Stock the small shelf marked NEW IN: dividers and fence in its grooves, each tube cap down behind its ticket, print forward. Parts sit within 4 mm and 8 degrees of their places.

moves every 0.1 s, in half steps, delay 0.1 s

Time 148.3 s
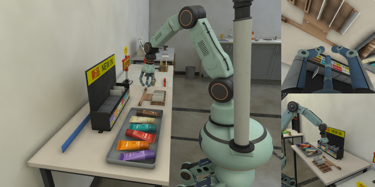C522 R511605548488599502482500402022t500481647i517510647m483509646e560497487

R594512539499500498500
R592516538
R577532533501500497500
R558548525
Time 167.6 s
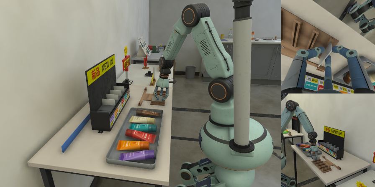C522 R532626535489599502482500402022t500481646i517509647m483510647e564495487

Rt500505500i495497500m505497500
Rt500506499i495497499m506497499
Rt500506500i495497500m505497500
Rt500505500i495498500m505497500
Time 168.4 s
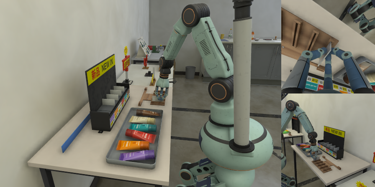C522 R532626535489599502482500402001t500489647i507504646m494504647e564495487

R500492500t500530478i467480466m533480465
R500476500m533480466
R496456495
R486436488t500529480i468481468
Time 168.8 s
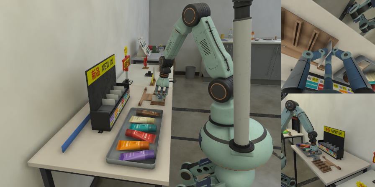C522 R532622535489599502482500402000t500491646i505504645m495504646e566493484

R471426477
R452426464
R438442450
R428462441
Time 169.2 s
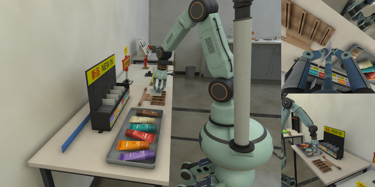C522 R524607528490599502482501402000t500491646i505504645m495504646e570488473

R422478437
R421488435
R421492435
R420494434
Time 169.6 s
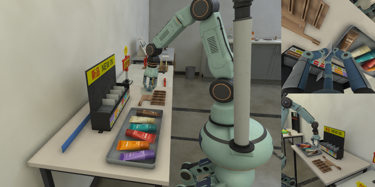C522 R507602514490599503482501402000t500491646i505504645m495504646e567489469

R420494434
R420492434
R421494435
R421494435
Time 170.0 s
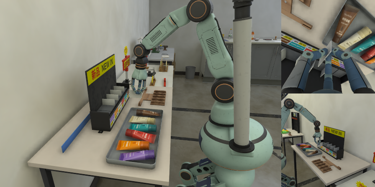C522 R490600500490600503482501402000t500491646i505504645m495504646e561491468

R420494434
R420494434499500503500
R421494435
R422496437
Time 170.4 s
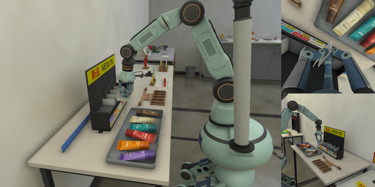C522 R473599485490599503482501402000t500491646i505504645m495504646e551496465

R423504445
R427518461
R441526477
R462526492
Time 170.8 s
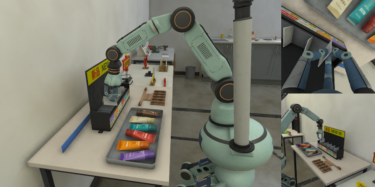C522 R456601475490599503482501402000t500491646i505504645m495504646e539504463

R478518498
R489508500
hold
hold
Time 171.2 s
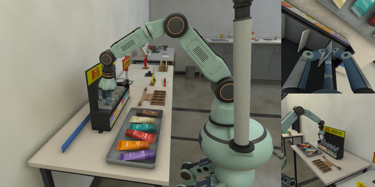C522 R452604474490599502482500402000t500491646i505504645m495504646e536506463

R501500502
hold
hold
R496506502496498502500
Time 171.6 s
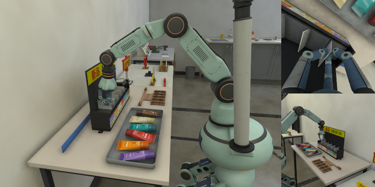C522 R452604474489599502482500402000t500491646i505504645m495504646e537506464

R493512503497498503500
R495514504497500503500
R498514501
R500516500
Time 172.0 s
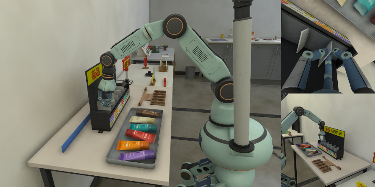C522 R451607475488599500483498402000t500491646i505504645m495504646e536507464

R500518500
R500520500
R500520500
R500512500
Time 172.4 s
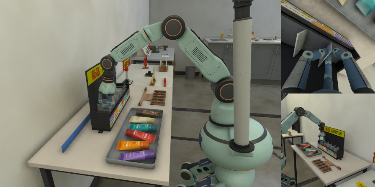C522 R451611475488599500483498402000t500492646i505504645m495504646e534508465

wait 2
Rt500515491i482489486m519488486
R500502500t500499500i499500500m501500500
Rt500498500i502501500m498501500
Rt500497500i503502500m497502500
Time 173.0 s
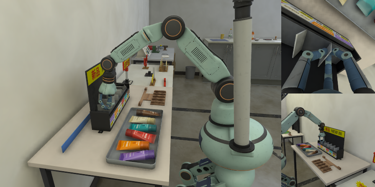C522 R451611475487599500483498402001t500489646i506505646m494505647e534508465

R500502500t500490500i509505500m490505500
R500498500t500482500i514507501m485508500
R503486501t500487500i513506501
R506470498t500494500
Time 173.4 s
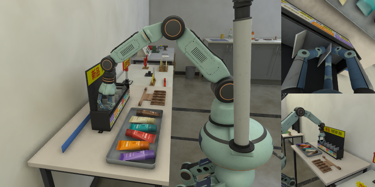C522 R451611475488599500483498402026t500476646i516510646m483511646e535508465

R509450490502502499500
R508434477504508498500t500501500i502501500m498500500
R502428454506518500500
R495432431510530502500
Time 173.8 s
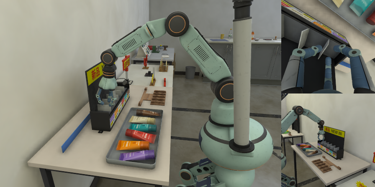C522 R453599471488599502478500402036t500473646i522513647m478513646e540503461

R481444417510544509500
R467458416508556514500
R448482433503564518500
R432502451498570522500
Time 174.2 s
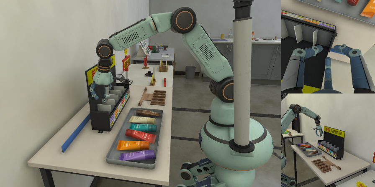C522 R449588456484598513450503413036t500474646i522513647m477513646e541501454

R417520467494572526500
R410532481493572529500
R408544493492574527500
R413556504492574527500
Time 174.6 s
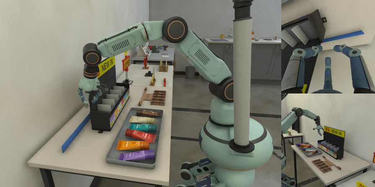C522 R432591449476595521414489451036t500474646i523513647m477513646e530512448

R430572520494568522500
R452582535496560517500
R475584543499546509500
R491580541501532502500
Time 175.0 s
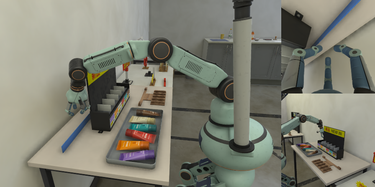C522 R416608453476592531404473504036t500474646i523513647m477513646e514535446

R500560526500516500500
R500540511500506500500
R502520504
R501510502
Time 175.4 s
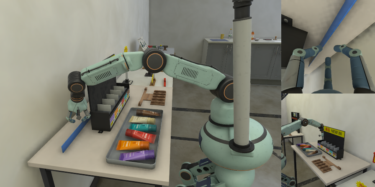C522 R415620458480592534405473515036t500474646i523513647m477513646e511541447

hold
hold
hold
R502510499
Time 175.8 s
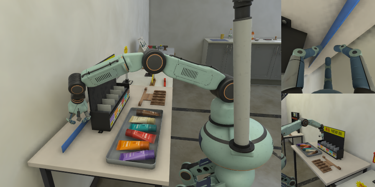C522 R415620458480592534405473515036t500474646i523513647m477513646e511541447

R504522498
R504530498
R502532499
R500530500
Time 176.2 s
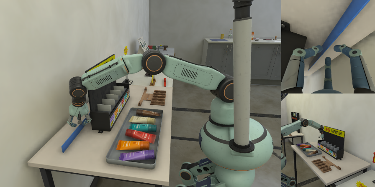C522 R416626458480592534405473515036t500474646i523513647m477513646e511543447

R500524500
R500512500
hold
hold
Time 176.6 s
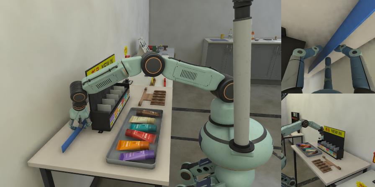C522 R416629458480592534405473515036t500474646i523513647m477513646e510544446

Rt500504500i496497500m504498500
hold
Rt500504500i496498500
Rt500504500i496498500m504498500
Rt500504500i496498500m504498500
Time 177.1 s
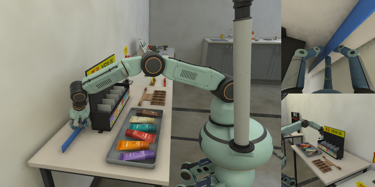C522 R416629458480592534405473515026t500479646i518510647m481511646e510544447

Rt500504500i496498500m504498500
Rt500504500i496497500m504498500
Rt500504500i496497500m504498500
Rt500504500i495497500m504498500
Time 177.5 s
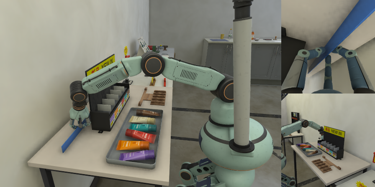C522 R416629458480592534405473515017t500483646i514508647m486509646e510544447

Rt500504500i495498500m504497500
Rt500504501i495498500m504497500
Rt500504501i495497500m504497500
Rt500499500i495497500m505497500
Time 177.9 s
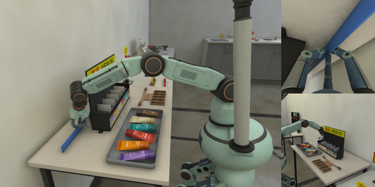C522 R416629458480592534405473515007t500488647i509505647m489506647e510544447

Ri499499499m505497499
R500502500t500499499m506496499
Rt500514494i485491490m514492490
Rt500525486i472484477m526485477
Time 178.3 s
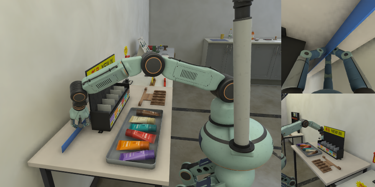C522 R416629458480592534405473515001t500488646i507503646m494503647e510544447

Rt500532479i464480465m533481465
R500490500t500530479
R500476500m532481467
R497456497503500503500
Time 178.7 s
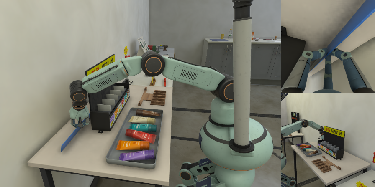C522 R416627458480592534405473515000t500491646i505503645m495503645e510543447

R491436493506498504500
R484418487509496507500
R480404484510496509500
R482396484511498511500
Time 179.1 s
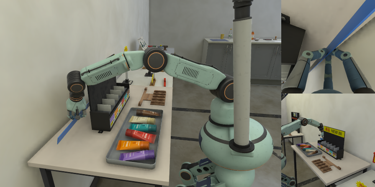C522 R413610456474588539406468511000t500491646i505503645m495503645e513538444

R483390485514500514500
R488390486514502514500
R493390488512504514500
R501390491512506514500
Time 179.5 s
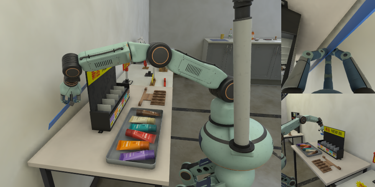C522 R410586453466581547410457509000t500491646i505503645m495503645e516532440

R507388497510510513500
R514390503508514514500
R524392510508518514500
R536398518504524516500
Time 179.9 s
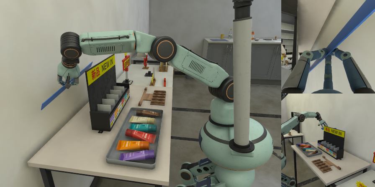C522 R412564454463575555415449513000t500491646i505503645m495503645e519527439

R547410530500532515500
R560422544496542512500
R571442555491550510500
R578460563487556510500
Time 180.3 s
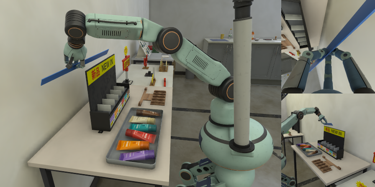C522 R424545461471572563428441535000t500491646i505503645m495503645e524519440

R584478567484560509500
R587494568482564510500
R589504567482568508500
R589510563482570508500
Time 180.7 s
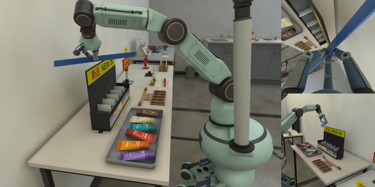C522 R446541478497580560462443573000t500491646i505503645m495503645e531510449

R587512557482572508500
R582510552482572510500
R576510546485572511500
R570510542486574512500
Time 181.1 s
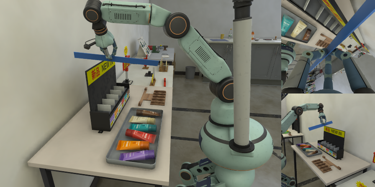C522 R464544489520587545511453587000t500491646i505503645m495503645e537505458

R559510538486572512500
R550514536486572514500
R541524535485572515500
R528532536483570516500
